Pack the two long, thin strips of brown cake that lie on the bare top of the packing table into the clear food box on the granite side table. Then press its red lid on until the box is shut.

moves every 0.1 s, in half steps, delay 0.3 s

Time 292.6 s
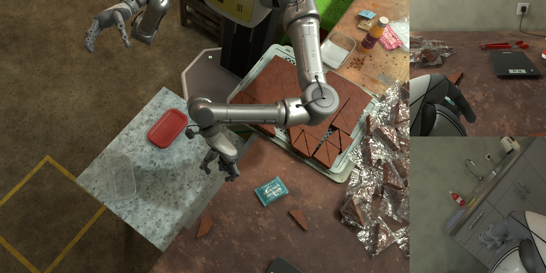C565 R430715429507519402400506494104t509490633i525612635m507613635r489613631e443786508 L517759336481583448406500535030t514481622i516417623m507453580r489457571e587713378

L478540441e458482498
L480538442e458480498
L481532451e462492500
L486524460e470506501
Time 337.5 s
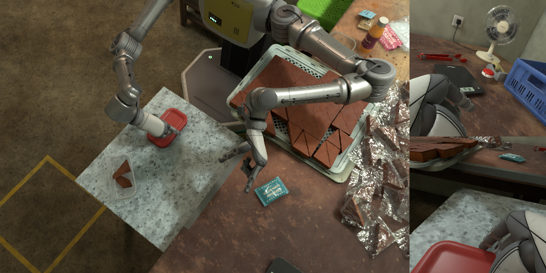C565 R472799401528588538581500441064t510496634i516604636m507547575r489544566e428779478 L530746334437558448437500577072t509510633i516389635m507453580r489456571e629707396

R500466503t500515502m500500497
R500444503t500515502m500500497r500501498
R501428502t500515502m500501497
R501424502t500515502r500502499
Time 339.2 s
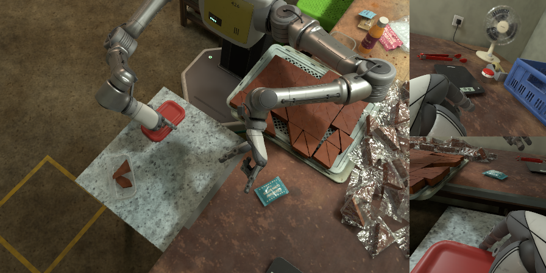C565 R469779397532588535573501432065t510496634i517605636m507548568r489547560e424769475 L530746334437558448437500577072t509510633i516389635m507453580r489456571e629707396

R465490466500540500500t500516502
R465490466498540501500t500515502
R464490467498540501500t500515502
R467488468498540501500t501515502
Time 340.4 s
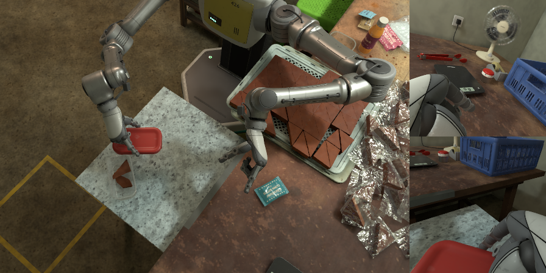C565 R448774374547588499497500400065t510496634i517605636m507548568r489547560e420769479 L530746334437558448437500577072t509510633i516389635m507453580r489456571e629707396

R476496509500538500500t501515502
R479500512500538500500t501515502
R480500513500538500500t501515502
R480500513501540502500t501516502
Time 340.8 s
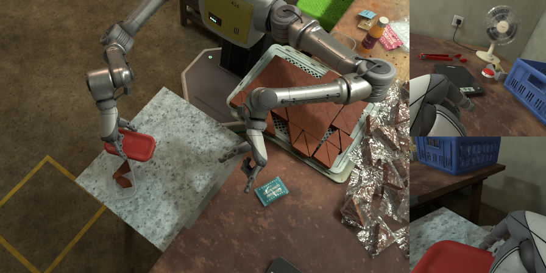C565 R442773370545588486469500405065t510496634i517605636m507548568r489547560e420771480 L530746334437558448437500577072t509510633i516389635m507453580r489456571e629707396

R480498513501540502500t501516502
R480498513500540500500t501515502e504508502
R480498513500538500500t501515502
R480500513501538502500t501515502
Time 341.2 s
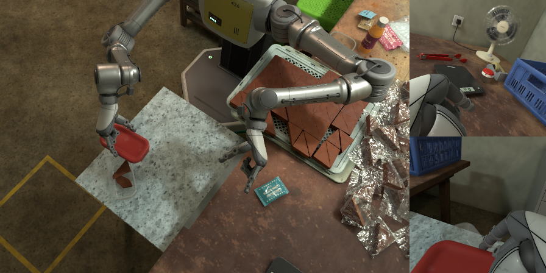C565 R438773372541588475448500415065t510496634i517605636m507548568r489547560e420775482 L530746334437558448437500577072t509510633i516389635m507453580r489456571e629707396

R482500512501538502500t501516502
R482500512500538500500t501516502
R480498513500540500500t501515502
R482498512500538500500t501515502
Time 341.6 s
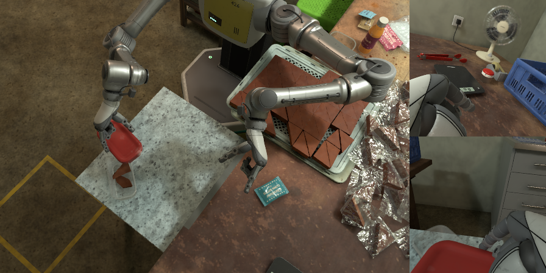C565 R433773374531588464424500436065t510496634i517605636m507548568r489547560e421777482 L530746334437557448437500577072t509510633i516389635m507453580r489456571e629707396

R485498510501534502500t501515502
R488500507501526502500t501516502
R489498506501520502500t501516502
R494498505500512500500t501515502
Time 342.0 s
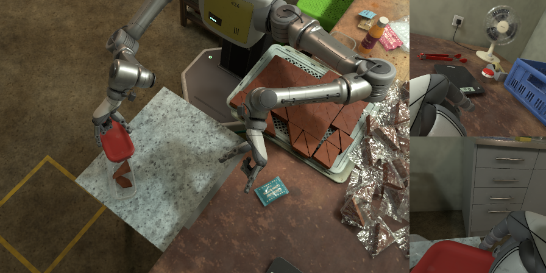C565 R429773376520588457409500459065t510496634i517605636m507548568r489547560e425778480 L530746334437558448437500577072t509510633i516389635m507453580r489456571e629707396

R498498504t501515502
Rt501515502
Rt501516502
R498498501t501516502
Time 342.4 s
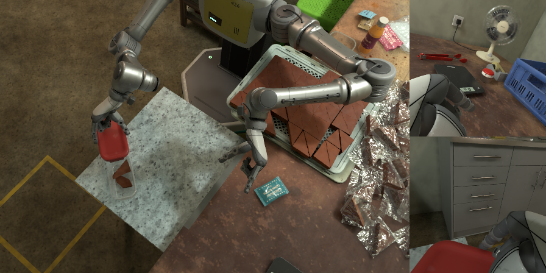C565 R426773376513588455404500472065t510496634i517605636m507548568r489547560e427778478 L530746334437558448437500577072t509510633i516389635m507453580r489456571e629707396

R504500482t501515502
R509502457502502499500t501515502
R517502431505502496500t501515502e531458450
R520504415505502496500t501516502
R519504411505502496500t501516502
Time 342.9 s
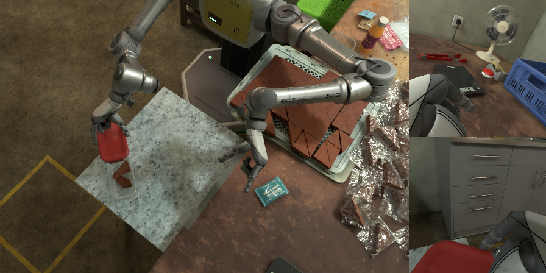C565 R427773374513588455404500473065t510496634i517605636m507548568r489547560e427778477 L530746334437558448437500577072t509510633i516389635m507453580r489456571e629707396

R520504413503502495500t501515502
R518504422502502496500t501515502
R516510436500502497500
R510518459
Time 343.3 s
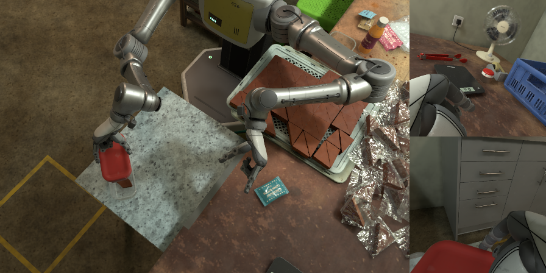C565 R430775356515590459403505475065t510496634i517605636m507548568r489547560e436768466 L530746334437558448437500577072t509510633i516389635m507453580r489456571e629707396

R504524479
R501526494
R498522501500500500500
R500518503
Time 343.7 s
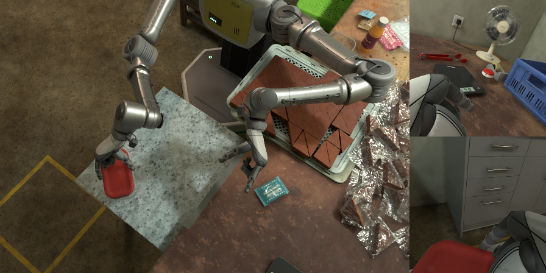C565 R433778345517590460403507476065t510496634i517605636m507548568r489547560e446759457 L530746334437558448437500577072t509510633i516389635m507453580r489456571e629707396

R500512503
R501506504
R502502506
R505498509
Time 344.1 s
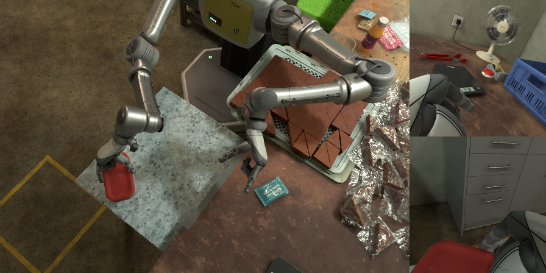C565 R433783344517590460403507476065t510496634i517605636m507548568r489547560e448760457 L530746334437558448437500577072t509510633i516389635m507453580r489456571e629707396

R504498512
R506498513
R505498516
R506498513497500502500
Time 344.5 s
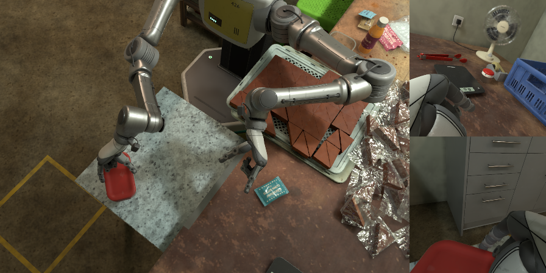C565 R434784345516590460403507476065t510496634i517605636m507548568r489547560e448762457 L530746334437558448437500577072t509510633i516389635m507453580r489456571e629707396

R506498511495500504500
R505500509494500505500e492512509
R503502508492500506500e490514510
R501504504492500506500
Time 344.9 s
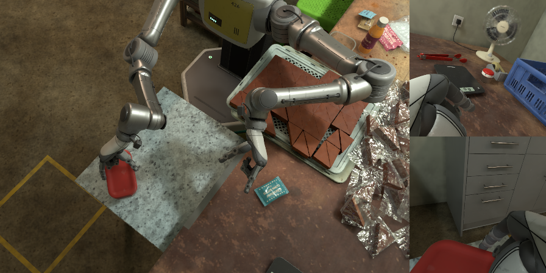C565 R435784347515590459403505476065t510496634i517605636m507548568r489547560e446765459 L530746334437558448437500577072t509510633i516389635m507453580r489456571e629707396

R501506504
R501504504497500502500
hold
hold
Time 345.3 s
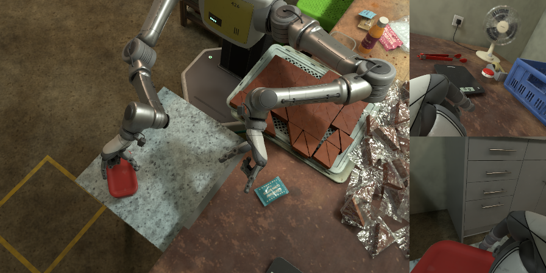C565 R435784347512588455403501476065t510496634i517604636m507548568r489547560e444768461 L530746334437558448437500577072t509510633i516389635m507453580r489456571e629707396

hold
Rt501510501i499490501
Rt500502500i500498500
Rt500499500i500501500
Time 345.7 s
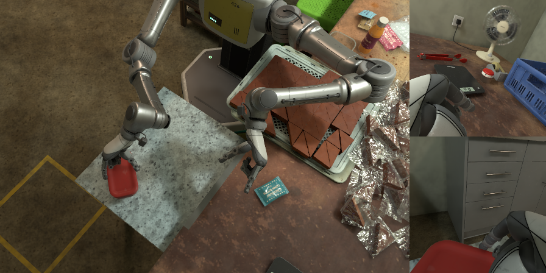C565 R435785348511588454403499476065t510496634i517604636m507548568r489547560e444769462 L530746334437558448437500577072t509510633i516389635m507453580r489456571e629707396

hold
Rt500500501i500501501
Rt500499500
Rt500498500i501503500
hold
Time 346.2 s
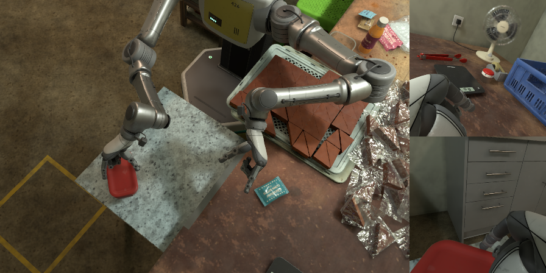C565 R435785348511588454403499476068t509494634i516607636m507548568r489547560e444769462 L530746334437558448437500577072t509510633i516389635m507453580r489456571e629707396

Ri500503499m500499503r500499503
Rt500498500i500503499m500498507r500498506
Ri499504499m500498508r500497507
Rm500499508r500498507
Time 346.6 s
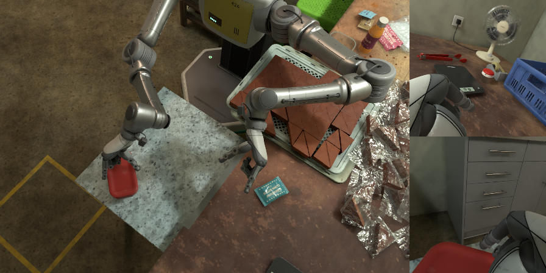C565 R435785348511588454403499476070t509492634i517608636m507548568r489547560e444769462 L530746334437558448437500577072t509510633i516389635m507453580r489456571e629707396

Rt500499500m500501506r500499505
Rm500501504
Rr500500502
hold
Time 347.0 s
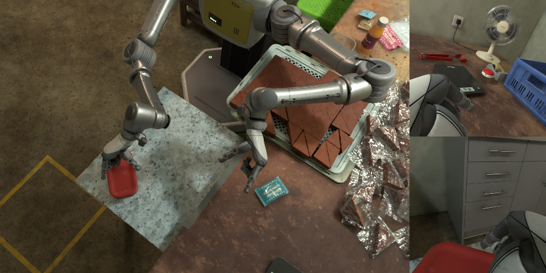C565 R435785348511588454403499476072t509491633i516611635m507546576r489544568e444769462 L530746334437558448437500577072t509510633i516389635m507453580r489456571e629707396

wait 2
R500492503
R500478503
R500464503
R500452503
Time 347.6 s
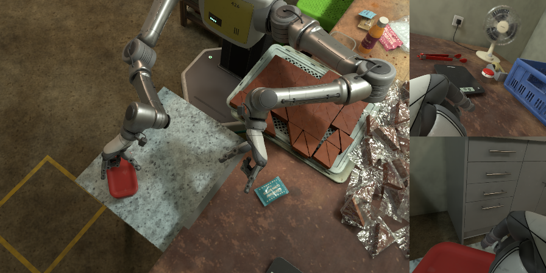C565 R435785348511588454403499476074t509490633i516612634m507547580r489544571e444769462 L530746334437558448437500577072t509510633i516389635m507453580r489456571e629707396

R500454503
R500470503
hold
hold
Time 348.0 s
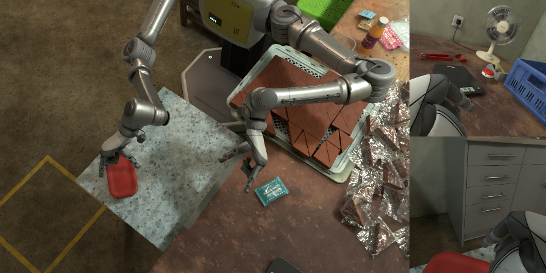C565 R435779348511588454403499476074t509490633i516612634m507547580r489544571e444766461 L530746334437557448437500577072t509510633i516389635m507453580r489456571e629707396

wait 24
Rt500503501i500502499m500500501
Rt503520505i503513495m499501516r500499505
Rt509559502i507529485m498526547r499506532
Rt516591484i510535477m497581550r495548557
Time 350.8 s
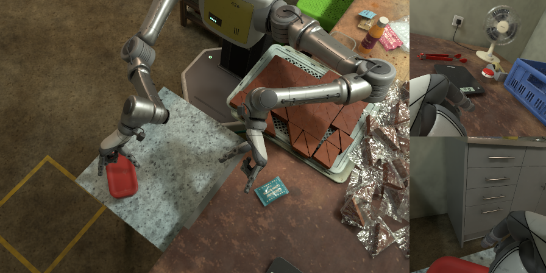C565 R435776348511588454403499476074t509490633i516612634m507547580r489544571e444764460 L530746334437558448437500577072t509510633i516389635m507453580r489456571e629707396

Rt518592465i510530475m499614513r492597540
Rt513561466i506517483m500592483r491600506
R500496503i503508491r498564481
Rt501505496i501499501m501506495
